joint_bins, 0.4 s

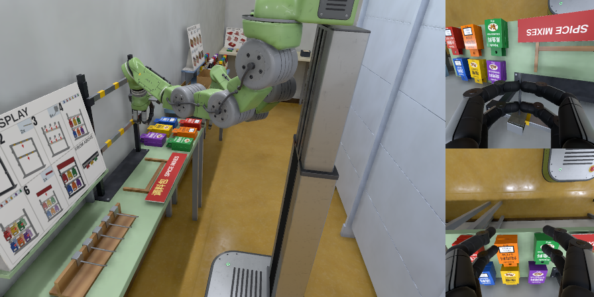R joints 52 -32 64 77 55 -130 -93, 329 -460 120, 17 0 -99, 0 100 0, 79, tips 18 -48 147, 18 47 147, -18 47 147, -18 -47 147. L joints -34 35 34 34 51 -110 -19, 562 -211 201, 3 -34 -94, 1 94 -34, 0, tips 18 8 131, 18 -7 131, -18 -7 131, -18 8 131. Torso joints 739. Base. Camera 97 903 698, 10 -88 -47, -99 -14 6

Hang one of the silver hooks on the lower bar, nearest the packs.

128 128 128 128 128 128 128 159 128 128 128 128 128 128 128 128 128 128 128 128 131 140 117 122 123 136 121 0 128 128 128 128 128 128 128 128 128 128 128 128 128 128 128 128
